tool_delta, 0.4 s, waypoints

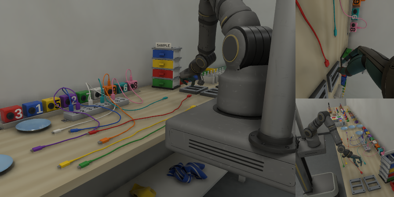R 195 255 1197, 33 69 64, -88 -2 48, 8, tips 13 24 104, 13 54 105, 5 36 62. Base. Camera 326, 0 26 96, 100 0 0

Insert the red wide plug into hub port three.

R516491528498493495501t500500500i500499500m500500500 B500500500
